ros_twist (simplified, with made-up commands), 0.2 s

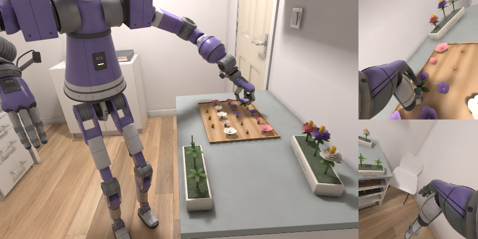R 379 -302 273, 0 0 -100, 100 0 0, 96, tips 15 -12 123, 21 106 124, 4 106 125, -13 107 122. L 360 570 59, 0 0 -100, -90 -43 0, 1, tips 18 -34 107, 19 -56 108, 7 -44 67, -10 -41 59. Base. Camera 994 -301 542, -72 52 -47, 61 79 -6

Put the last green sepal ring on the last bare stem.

right_twist: {linear: {x: 0.000, y: 0.000, z: 0.000}, angular: {x: 0.00, y: 0.00, z: 0.00}}
right_gripper: {position: 0.096}
right_thumb: {thumb_x: 0.000, thumb_y: 0.000, thumb_z: 0.000}
right_index: {index_x: 0.000, index_y: 0.000, index_z: 0.000}
right_middle: {middle_x: 0.000, middle_y: 0.000, middle_z: 0.000}
right_ring: {ring_x: 0.000, ring_y: 0.000, ring_z: 0.000}
left_twist: {linear: {x: 0.057, y: -0.223, z: 0.040}, angular: {x: 0.01, y: 0.00, z: -0.07}}
left_gripper: {position: 0.000}
left_thumb: {thumb_x: 0.000, thumb_y: 0.000, thumb_z: 0.000}
left_index: {index_x: 0.000, index_y: 0.005, index_z: 0.002}
left_middle: {middle_x: 0.000, middle_y: -0.005, middle_z: -0.004}
left_ring: {ring_x: 0.000, ring_y: -0.005, ring_z: -0.004}
cmd_vel: {linear: {x: 0.000, y: 0.000}, angular: {z: 0.00}}
